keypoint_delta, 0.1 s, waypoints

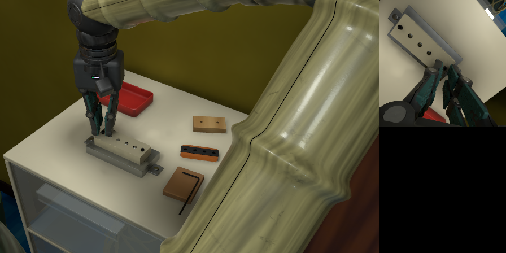R -132 512 636, 0 100 -1, -100 0 2, 13. Camera 1446, 4 63 78, 100 -7 0

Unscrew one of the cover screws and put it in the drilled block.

R513500492483500478517500523
